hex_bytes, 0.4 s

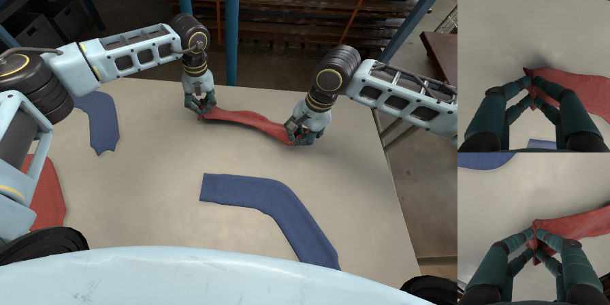R 200 474 321, 0 100 0, -64 0 76, 0, tips 19 -6 132, 19 10 132, -19 9 132, -19 -7 132. L -84 475 436, 0 100 0, 99 0 12, 0, tips 18 6 132, 19 -11 132, -19 -10 130, -19 7 131. Base. Head 7 60. Camera 1348, 0 87 49, 100 0 0

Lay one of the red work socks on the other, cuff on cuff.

99C9226157F680184BFFF80080080080080080080080080080080080081469060D800808855FED800800800800800800800800800800800800800800800800800
